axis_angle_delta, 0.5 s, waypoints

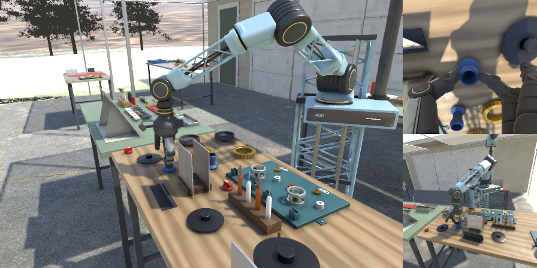R 558 -606 921, -4 -3 -100, -80 -59 5, 35, tips 0 -31 175, 30 105 171, 0 27 177, -30 109 170. Base. Camera 1430 -121 1362, -88 -34 -33, -36 93 -3

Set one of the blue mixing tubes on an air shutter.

position: 0.0 0.1 5.8; gripper: 2.0; thumb: 0.0 1.4 -0.4; index: 0.0 -0.9 0.4; middle: 0.0 -2.0 -0.6; ring: 0.0 -0.6 0.3
